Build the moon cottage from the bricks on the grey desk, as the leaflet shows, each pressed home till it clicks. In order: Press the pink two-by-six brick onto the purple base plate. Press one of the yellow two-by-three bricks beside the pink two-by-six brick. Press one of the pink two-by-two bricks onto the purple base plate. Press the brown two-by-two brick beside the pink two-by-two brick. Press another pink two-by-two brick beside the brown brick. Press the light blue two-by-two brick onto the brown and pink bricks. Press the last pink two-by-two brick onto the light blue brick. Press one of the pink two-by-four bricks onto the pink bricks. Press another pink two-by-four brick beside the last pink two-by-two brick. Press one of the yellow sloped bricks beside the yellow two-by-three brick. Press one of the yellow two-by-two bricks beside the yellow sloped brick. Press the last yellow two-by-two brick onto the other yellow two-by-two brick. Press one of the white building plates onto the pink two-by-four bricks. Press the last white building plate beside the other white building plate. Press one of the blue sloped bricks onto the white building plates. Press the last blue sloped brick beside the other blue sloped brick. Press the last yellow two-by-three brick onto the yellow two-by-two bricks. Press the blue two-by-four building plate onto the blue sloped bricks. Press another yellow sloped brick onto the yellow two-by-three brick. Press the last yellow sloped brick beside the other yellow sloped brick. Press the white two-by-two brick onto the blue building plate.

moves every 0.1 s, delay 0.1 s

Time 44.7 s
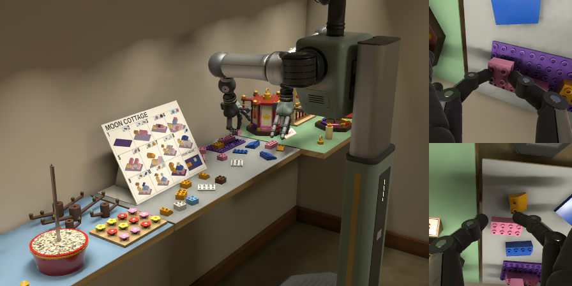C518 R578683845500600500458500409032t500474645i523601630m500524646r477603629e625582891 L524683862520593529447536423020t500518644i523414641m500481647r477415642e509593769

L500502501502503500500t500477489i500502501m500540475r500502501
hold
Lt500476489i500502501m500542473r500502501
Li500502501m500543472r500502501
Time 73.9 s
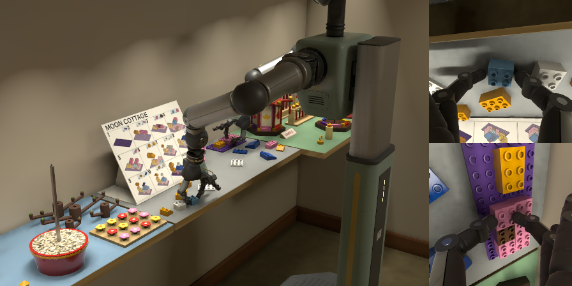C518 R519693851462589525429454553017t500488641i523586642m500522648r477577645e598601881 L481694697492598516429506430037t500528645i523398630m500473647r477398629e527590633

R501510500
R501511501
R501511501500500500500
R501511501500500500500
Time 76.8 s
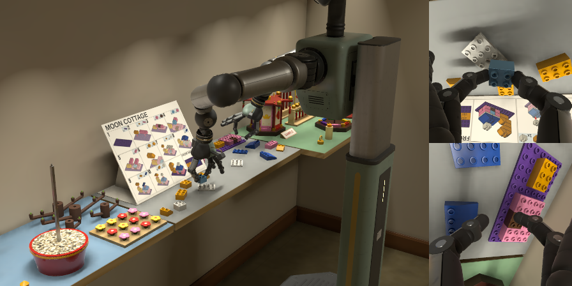C518 R533686849461592502408461510033t500475645i523597634m500525646r477600632e618594890 L489685728491598515430505428025t500522644i523415642m500480646r477414642e506587649

R533497497501471493500i500506495e516488503 L518496561501498500500i500505502r500502501
R532497497502471493500i500504496 L517496561
R532497498503471493500 L516496561500499500500e474494575
R532497498503471494500i500503497 L516496561500498500500r500502501e482494575
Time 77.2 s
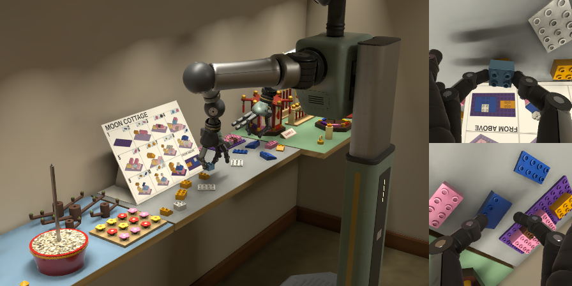C518 R547685848472595489410470468033t500475645i523600632m500525647r477602629e627589892 L496683755490598516433505426025t500522644i523422645m500480646r477416643e489585678

R532497499504471495500 L516496562e490497572
R533497500505472495500 L517496561500499500500
R532496501505471495500 L517495561500498500500
R532497502506471495500 L517496562
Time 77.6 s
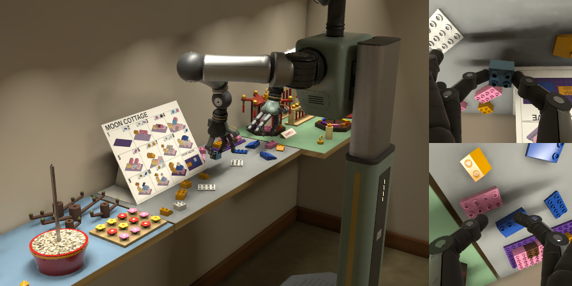C518 R561684847486598485430480431033t500474645i523602629m500525647r477602629e632586892 L502682783490598515434505425025t500522644i523422645m500480646r477418644e483583710

R530498503506471496500 L516497561501499500500e514500564
R529499503507471497500 L516496563501499500500
R523500502507472498500 L516495561501498501500
R518502501507472499500e495497499 L516496561
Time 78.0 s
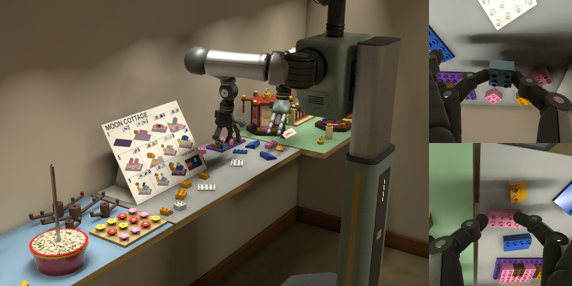C518 R575683849497600491467490406033t500474645i523603629m500525647r477602629e635584892 L509680811490598514436505423025t500522644i523422645m500480646r477418644e489583738

R511503500506476499500e493498500 L516496561501499501500
R505503499504483499500e492500500 L515496559501498500500
R502502499502491500500e494501499 L515497558
R500500498501497500500 L513499554501499501500
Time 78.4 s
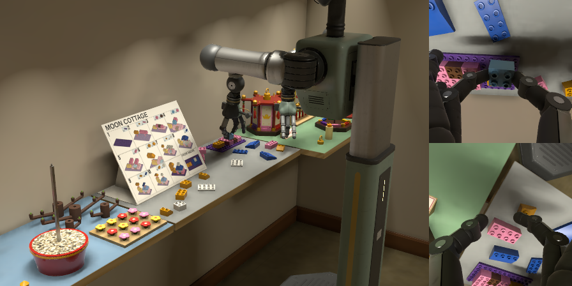C518 R580684850500600498502498400033t500474645i523603629m500525647r477602629e633584892 L516679838490598514439505421025t500522644i523422645m500480646r477418644e502584762

R500499498 L511504544501498501500
L508510532
L503511517501499501500
L501510506501499501500
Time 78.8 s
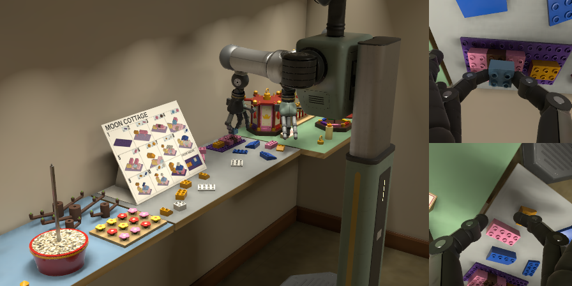C518 R581685850500600499504499400033t500474645i523603629m500525647r477602629e632583892 L521681858490599514440505420025t500522644i523422645m500480646r477418644e519588779

L500505500
L500501498
hold
hold
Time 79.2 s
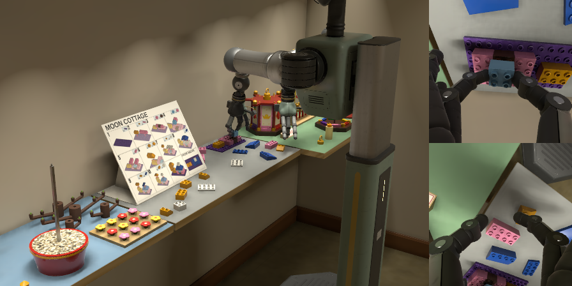C518 R580685850500600499504499400033t500474645i523603629m500525647r477602629e632583892 L521684860489598514441505419025t500522644i523422645m500480646r477418644e522590781

hold
hold
R500499498 L500499497
L499499496
R500499498
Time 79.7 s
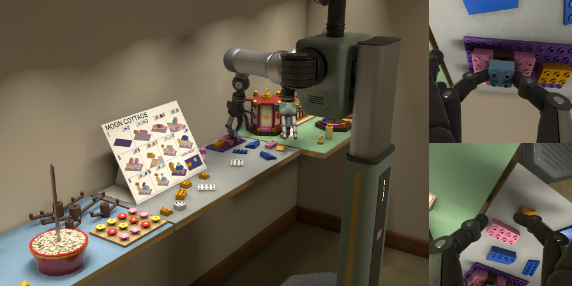C518 R580685850500600499504499400033t500474645i523603629m500525647r477602629e632583892 L521684860489598514441505419025t500522644i523422645m500480646r477418644e522590780

R500499498
hold
hold
L500503500
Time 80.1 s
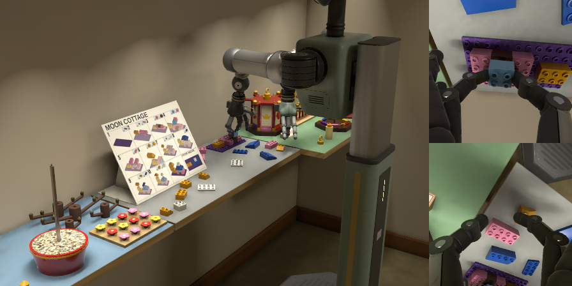C518 R580685850500600499504499400033t500474645i523603629m500525647r477602629e632583892 L521684859489598514441505419025t500522644i523422645m500480646r477418644e521590780

L499506501501499500500
L499506500
L499505499
L500506498
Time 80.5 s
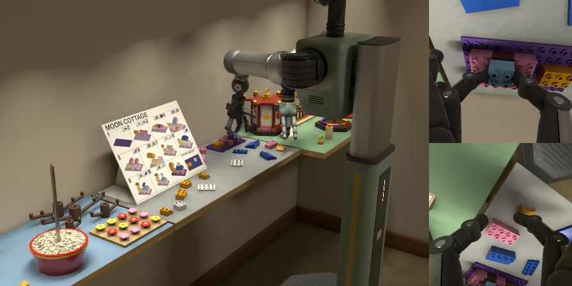C518 R580685850500600499504499400033t500474645i523603629m500525647r477602629e632583892 L521687860489598515442506419025t500522644i523422645m500480646r477418644e522592780

L501507498
L501509499
L500510499
L500511499
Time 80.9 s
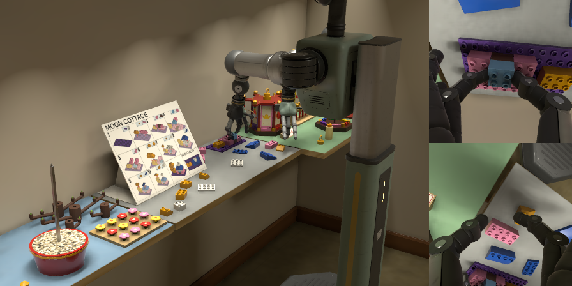C518 R580684849500600499504499400033t500474645i523603629m500525647r477602629e632583892 L521688860488598515442505419024t500522644i523422645m500480646r477418644e522593781

L500510499
R499500500 L501507499
L501504499
L501503499
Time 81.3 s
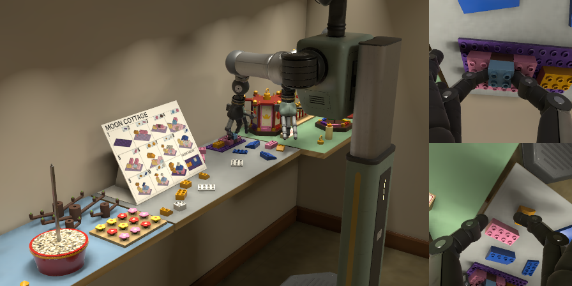C518 R580685850500600499504499400033t500474645i523603629m500525647r477602629e632584892 L521688860488598514442505419024t500522643i523422645m500480646r477418644e523593781

hold
hold
L501501498t500483494m500527489
L501500499t500499500m500501500
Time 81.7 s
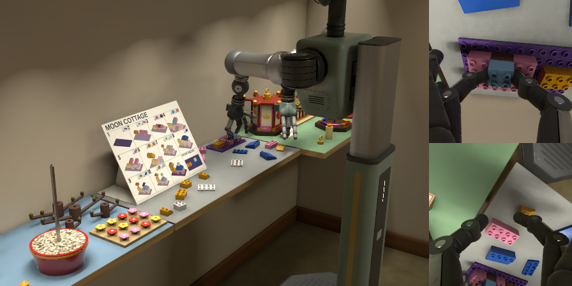C518 R580685850500600499504499400033t500474645i523603629m500525647r477602629e632584892 L520688860488598515442505419024t500522643i523422645m500480646r477418644e523593781

L501498499t500501500m500500501
L501496498m500499500
L500492498t500500499
L500489498t500500499m500500499
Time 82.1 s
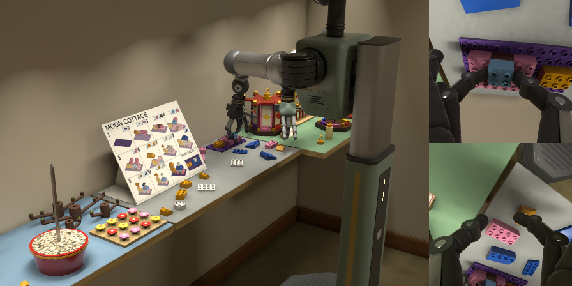C518 R580685850500600499504499400033t500474645i523603629m500525647r477602629e632583892 L521687860489598515442506419030t500524644i523422645m500477647r477418644e522592780

L500488498t500503500m500498499
L500490497t500504500i500494497m500496499r500495497e500493501
L499494496499500497500t500504501i500487493m500496500r500488492e501494500
L496498493498500494500i500486492m500497500r500487492e498500498
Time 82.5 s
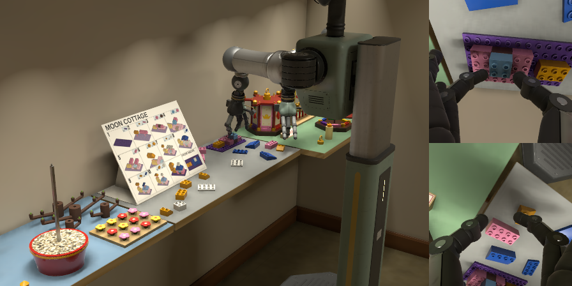C518 R580685850500600499504499400033t500474645i523603629m500525647r477602629e632583892 L521683860489598515442506419034t500526644i523420644m500475646r477416643e521589780

L491500489498500492500t500502501i500486492r500487491
L489500486497500491500i500489492r500490492
L491499488497500491500i500490493
L496501492498500493500i500493494
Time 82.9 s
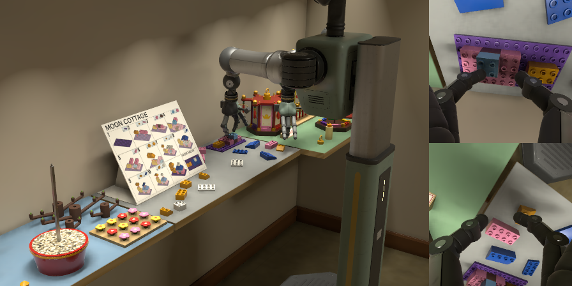C518 R580685850500600499504499400033t500474645i523603629m500525647r477602629e632583892 L517683856501599511443510419038t500528644i523404634m500473646r477403634e518589777

L498504495
L500507497500500499500
L501508498i500497497
L500507499i500497498
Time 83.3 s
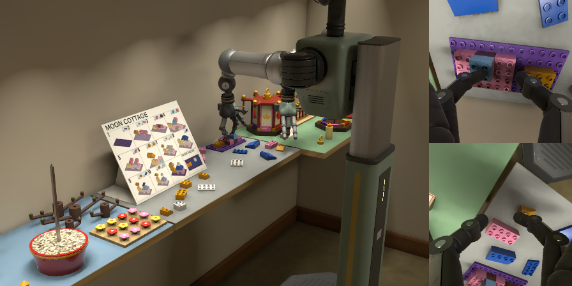C518 R580685850500600499504499400033t500474645i523603629m500525647r477602629e632583892 L516685855506599510443512419038t500528645i523401632m500473646r477403634e517591777

L500509498m500499501
L500511498i500497497m500498502
hold
Li500499499m500496504
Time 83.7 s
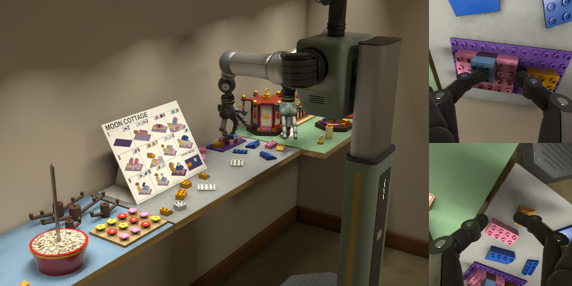C518 R580684849500600499504499400033t500474645i523603629m500525647r477602629e632583892 L517686855507599511443513419036t500528645i523398630m500475644r477403634e517592777

L499505496m500496505
L499501496m500495505
L499497497m500495505
L500494498
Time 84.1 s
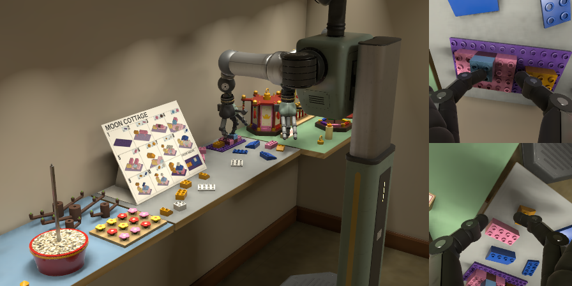C518 R580685850500600499504499400033t500474645i523603629m500525647r477602629e632583892 L516685854507599511443513419038t500528645i523397629m500473647r477403634e516592776

L501494498
Lm500499500
L501498498m500500499
Lm500502498
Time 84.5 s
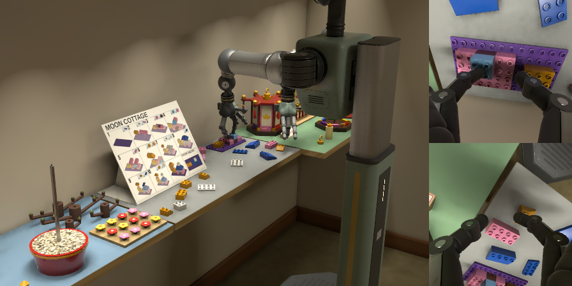C518 R580685850500600499504499400033t500474645i523603629m500525647r477602629e632583892 L516684854506599510443512418041t500528645i523397629m500470649r477403634e516591777

L500498498m500503498
L500494498t500504500m500499498
L500490497t500507500m500494499
L501488487500497501500t500511500m500490499
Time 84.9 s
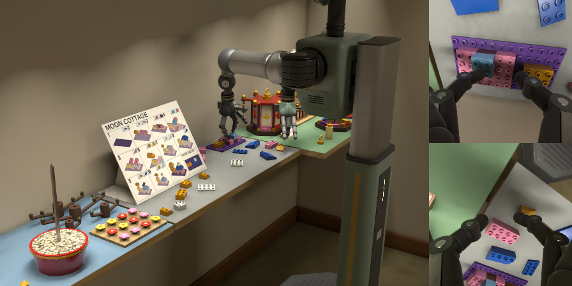C518 R580685850500600499504499400033t500474645i523603629m500525647r477602629e632583892 L516682854506599510443512418041t500530645i523397629m500472647r477403634e517590777

L501488475500494502500t500512500m500488500
L500491461500491502500t500511500m500490500e468490469
L500496449500488503500
R497496498 L501500443499487503500e469493460
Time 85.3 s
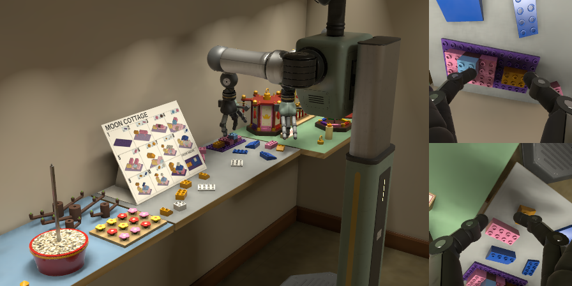C518 R580685850500600499504499400033t500474645i523603629m500525647r477602629e632583892 L516678842502599511452510413064t500541645i523397629m500459647r477403634e507587768

R493494497 L502502442499488503500e473495463
R482492495498500502500e494498501 L501501442499487503500r500496496e478491465
R470492493496500504500e486497499 L500501441499487503500e482488466
R457491491493500505500 L501501441498487503500e486489470
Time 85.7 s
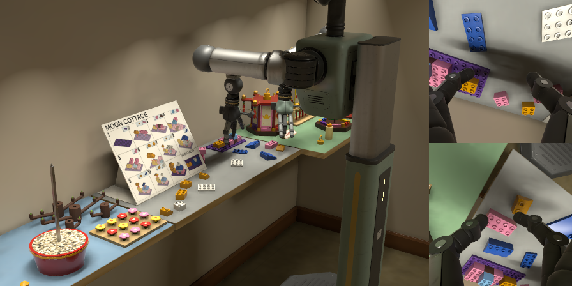C518 R574682848498600497504497400033t500474645i523603629m500525647r477602629e630583892 L516679818494599510470508405069t500544645i523397629m500458647r477403634e494583750

R448488489491500506500 L500501442498487503500e490485474
R445488488491499507500 L500502445498487503500e492488476
R442487488491499508500 L501502447498487503500e492493476
R441487488492499507500 L501504456498487503500e497491487
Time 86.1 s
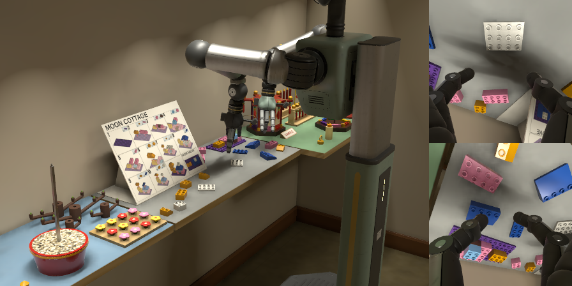C518 R551678843489598484506484401033t500474645i523603629m500525647r477602629e620581891 L516680793488599506488505401069t500544645i523397629m500458647r477404635e488577737

R440487487495500505500 L500505467497487503500e500490497
R442489487498500502500 L500506480497490503500
R440487487 L500506489498493502500
R440487487500500501500 L500504495499496501500
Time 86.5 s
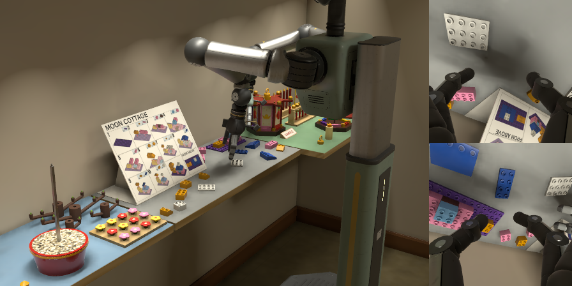C518 R525673838485596477507478403033t500474645i523603629m500525647r477602629e604581885 L516682781483599501505501400069t500544645i523398629m500458647r477404635e488575733

R441487487
R442491486
R443498487
R455517490
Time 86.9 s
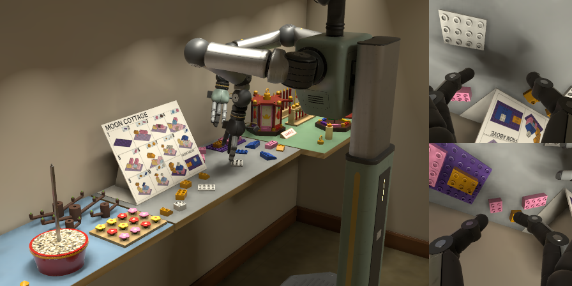C518 R498669832484596477507478403033t500474645i523603629m500525647r477602629e582579872 L516683780482598500508501400069t500544645i523398629m500458647r477404635e488575734

R472534494
R487539498e484521482
R497534501
R502523502
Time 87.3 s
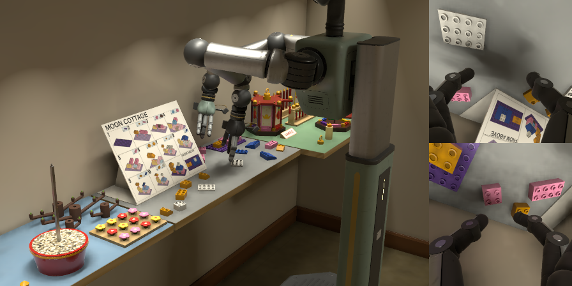C518 R487683829485596477507478403033t500474645i523603629m500525647r477602629e569586859 L516683780483598500507501400069t500544645i523398629m500458647r477404635e488575734

R503514501
R502506500
hold
hold
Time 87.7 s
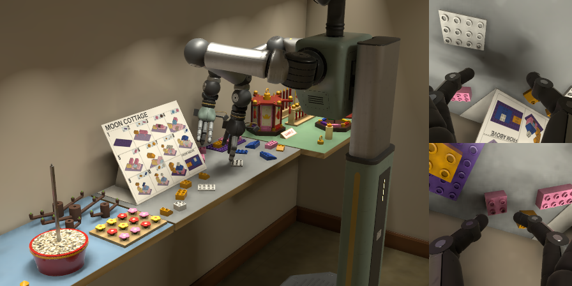C518 R487688829484596477507478403033t500474645i523603629m500525647r477602629e568590858 L516683780482598500507501400069t500544645i523398629m500458647r477404635e488575734

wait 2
R502499501 L502499500
L502500501
L502500501
R502499500
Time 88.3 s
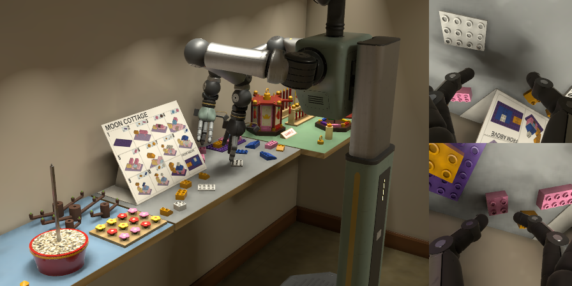C518 R488688830484596477507478403033t500474645i523603629m500525647r477602629e569590859 L516683781483598500507501400069t500544645i523398629m500458647r477404635e488576735

hold
hold
R501503499
R502508500
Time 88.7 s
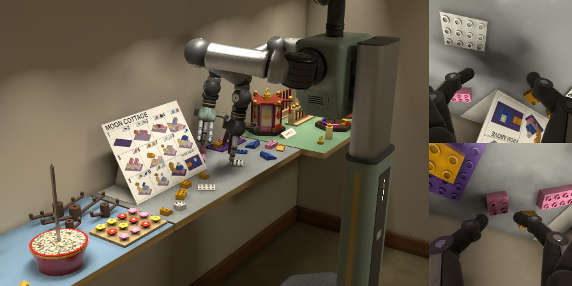C518 R488688830484596477507478403033t500474645i523603629m500525647r477602629e569590859 L516683781483598500507501400069t500544645i523398629m500458647r477404635e488576735

R502511500
R501511500
R501508499
R501506499
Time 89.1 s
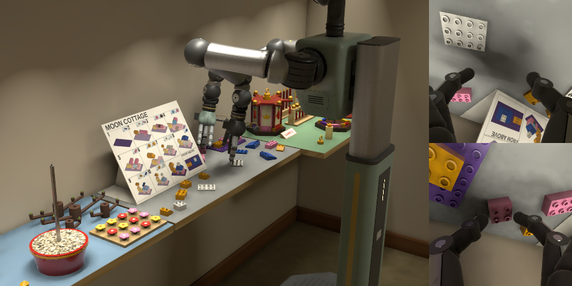C518 R488693830484596477507478403033t500474645i523603629m500525647r477602629e568593858 L516683781483598500507501400069t500544645i523398629m500458647r477404635e488576735

hold
R502500500
hold
hold
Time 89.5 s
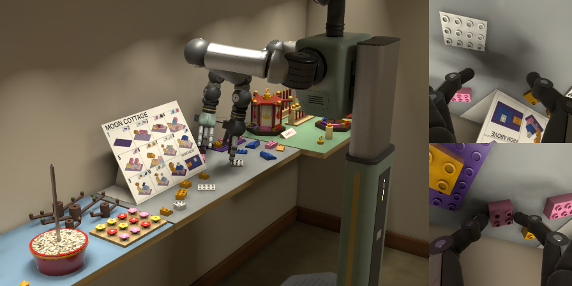C518 R488694830484596477507478403033t500474645i523603629m500525647r477602629e568594858 L516683781483598500507501400069t500544645i523398629m500458647r477404635e488576735

Rt500501500m500498500
Rt500504500m500495500
Rt500508500m500491500
R501500500
Rt500506498i500498502m500490496r500499501
R501500499t500505498i500495504m500490496r500498502
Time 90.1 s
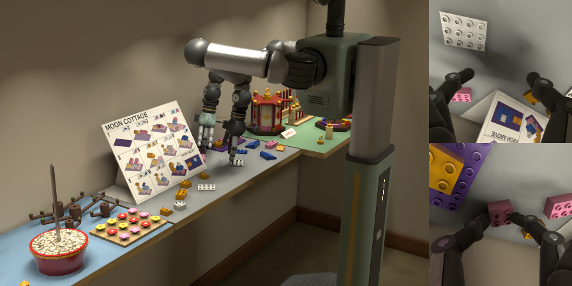C518 R488694830484596477507478403024t500479645i523603629m500520647r477602629e568594858 L516683781482598500507501400069t500544645i523398629m500458647r477404635e488576735

Rt500508497i500494505m500486495r500497503
Rt500509498i500494505r500497503
Rt500510497i500495504m500485495r500497502
Rt500511497m500484495r500498502
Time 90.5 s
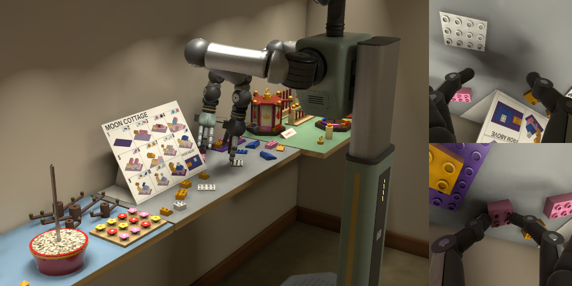C518 R488694830484596477507478403021t500480644i523597633m500518646r477600632e568594858 L516683781482598500507501400069t500544645i523398629m500458647r477404635e488576735

Ri500497502m500482494
Rt500512496m500481493r500501499
R501499499i500498502m500479492r500501499
R501495499t500513495i500498501m500478491
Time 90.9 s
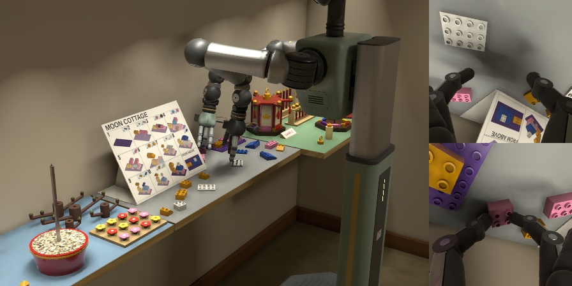C518 R488694830484596477507478403021t500481644i523593636m500519647r477596635e568594858 L516683781482598500507501400069t500544645i523398629m500458647r477404635e488576735

R502489500i500497502m500477490r500501499
R507480504499504500500t500514495i500499500m500478490r500501499
R515474508498508500500t500514495i500498501m500477490r500501499
R528474516497511500500i500495503r500499500
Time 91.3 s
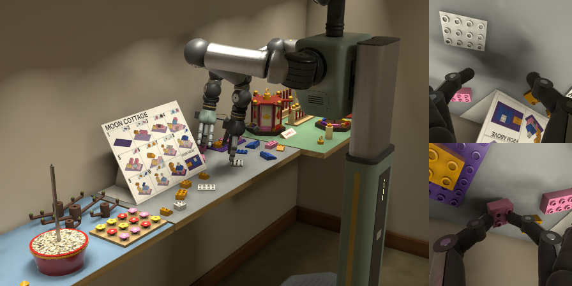C518 R489690831483596477505477403016t500482644i523591638m500516646r477593637e570592860 L516683781483598500507501400069t500544645i523398629m500458647r477404635e488576735

R540478525496514501500i500493504m500477489r500499501
R544482534496515501500t500514495i500493504m500474487r500499501e552494540
R541485541496516500500i500493504e550494533
R532488545496516501500t500516493i500494503m500470484r500499500e546498526
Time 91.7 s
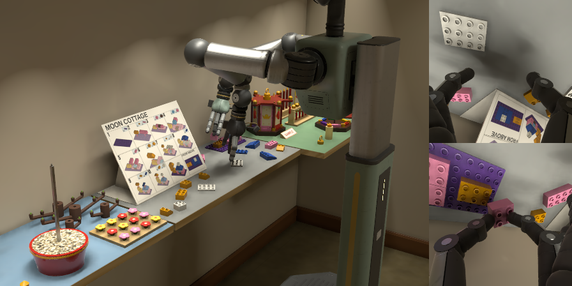C518 R503680841478595476486473405016t500484644i523585641m500517647r477590640e589588877 L516683781483598500507501400069t500544645i523398629m500458647r477404635e488576735

R522493544496515501500t500517493m500469483r500499500e536500518
R515499538496515501500t500513495i500496502m500474487r500499500
R511508529496515501500t500512495m500476488r500496502
R506510517497512501500r500494504
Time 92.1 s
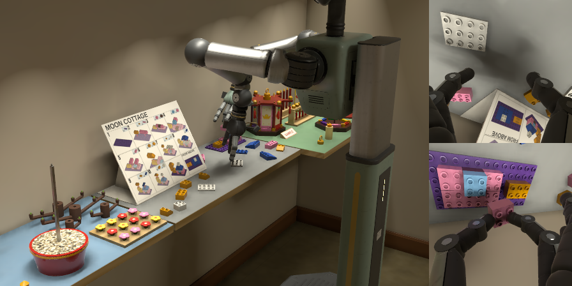C518 R514677861470593477464467413015t500484644i523580644m500517647r477588640e607587887 L516683781482598500507501400069t500544645i523398629m500458647r477404635e488576735

R503508506498509501500r500493504
R502504500499506501500
R500500499r500498501
hold
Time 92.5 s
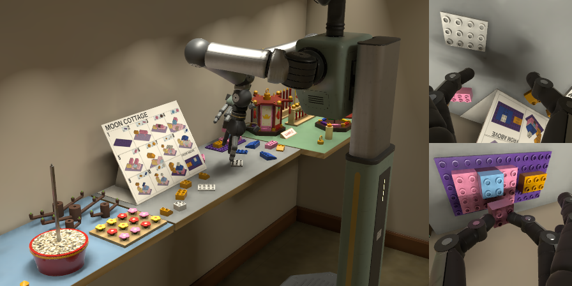C518 R516681866466591478452463420016t500484644i523578645m500517647r477582644e612591888 L516683781482598499507501400069t500544645i523398629m500458647r477404635e488576735

Rm500475488r500499500
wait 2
R500499498r500498501
R500499497
hold
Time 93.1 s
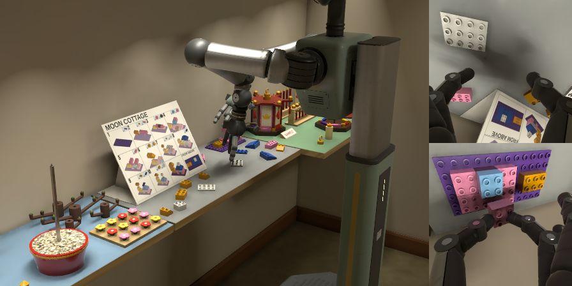C518 R515681866466591478452463420016t500484644i523578645m500517647r477580644e612591888 L516683781482598500507501400069t500544645i523398629m500458647r477404635e488576735

hold
hold
R502500502496501500500
R503502505493502499500
R503507504495501499500
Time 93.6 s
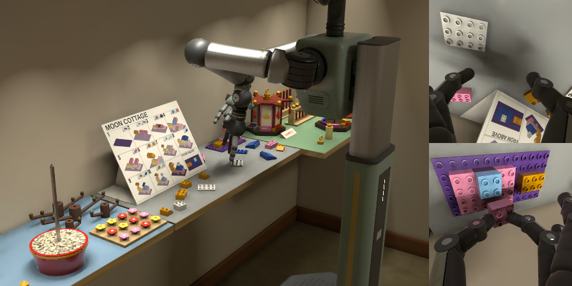C518 R516681866466591476451461422016t500484644i523578645m500517647r477579645e612592888 L516683781482598500507501400069t500544645i523398629m500458647r477404635e488576735

R502510501498500500500
R502510499
R501508498t500511496m500475487r500499500
R501506498
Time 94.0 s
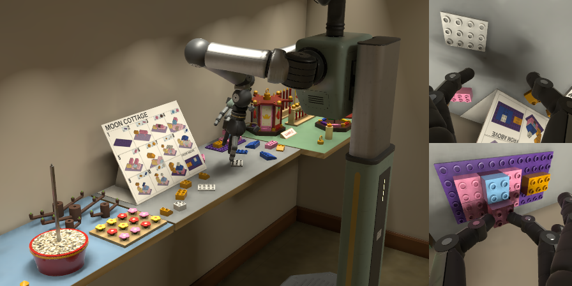C518 R516685867466590472450458424016t500484644i523578645m500517647r477579645e612594888 L516683781482598499507501400069t500544645i523398629m500458647r477404635e488576735

R501505499
R501506499
R501508499t500514494m500474487
R501510499t500517492m500469484
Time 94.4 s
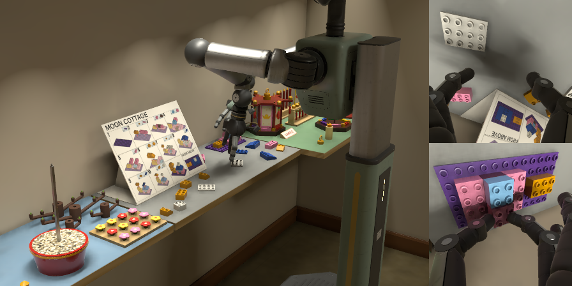C518 R516687867466590472451458424016t500484644i523578645m500517647r477577645e612595888 L516683781482598500507501400069t500544645i523398629m500458647r477404635e488576735

R501511499t500520491m500465480
R501510499499500500500t500522489m500460476
R501510500498500501500t500524487m500457472
R501510500497500501500t500527485m500453467
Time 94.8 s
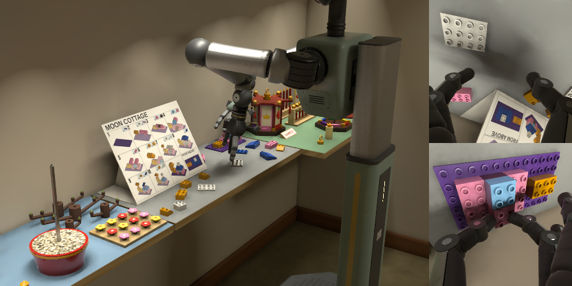C518 R517688867465589471451456424015t500486642i523578645m500518647r477577645e612596888 L517683781482598500507501400069t500544645i523398629m500458647r477404635e488576735

R501509499497500502500
R501505499500500500500t500525486
R501501498502501498500
hold
